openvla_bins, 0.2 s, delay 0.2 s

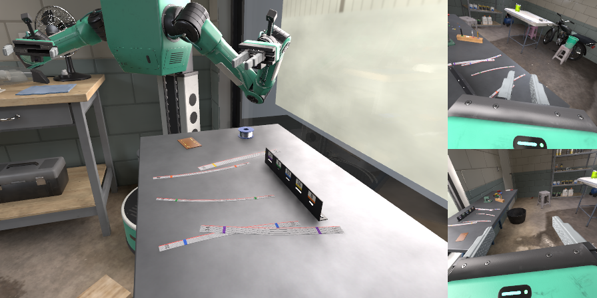R -613 -304 844, 39 46 -80, -92 8 -39, 110. L 48 -231 725, -56 55 -61, -82 -30 49, 30. Camera 1173, -1 -91 -41

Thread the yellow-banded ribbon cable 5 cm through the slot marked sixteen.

128 128 128 128 128 128 255 107 136 121 156 102 157 68
